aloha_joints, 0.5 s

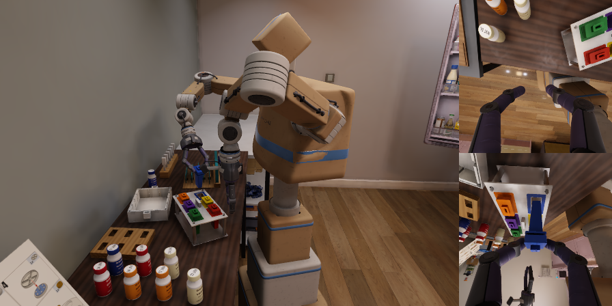R joints 99 41 -111 109 -39 24 -29, 340 -103 203, -16 62 -76, -97 -25 0, 26, tips 0 -22 145, 0 20 146. L joints 126 33 -121 137 -62 13 -86, 279 235 221, -1 0 -100, -9 -100 0, 34, tips 0 26 146, 0 -25 146. Torso joints 608. Base. Camera 438 1014 683, -19 -92 -35, -98 20 -1
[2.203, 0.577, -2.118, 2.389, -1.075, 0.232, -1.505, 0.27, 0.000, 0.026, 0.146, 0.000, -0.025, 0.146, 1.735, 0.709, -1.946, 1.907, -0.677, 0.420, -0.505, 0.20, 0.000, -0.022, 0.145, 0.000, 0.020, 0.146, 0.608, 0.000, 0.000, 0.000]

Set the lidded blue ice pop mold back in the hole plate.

[2.203, 0.576, -2.118, 2.390, -1.076, 0.232, -1.505, 0.28, 0.000, 0.025, 0.146, 0.000, -0.025, 0.146, 1.576, 0.740, -1.945, 1.846, -0.539, 0.442, -0.602, 0.09, 0.000, -0.005, 0.139, 0.000, -0.004, 0.136, 0.608, 0.000, 0.000, 0.000]
